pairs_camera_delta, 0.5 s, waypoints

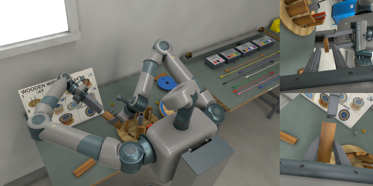R -150 147 1348, -57 38 73, 45 -59 67, 41. L -222 94 1352, 78 63 4, 44 -49 -75, 35. Base. Camera 2115, 8 -72 -69

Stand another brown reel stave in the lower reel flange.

R: position x=+0 y=-2 z=+0 rotation rx=+0.3 ry=+0.0 rz=+0.7 grip=-11 | L: position x=+32 y=+27 z=+0 rotation rx=-1.1 ry=+0.7 rz=-0.1 | base forward=+0 left=+0 turn_left=+0.0
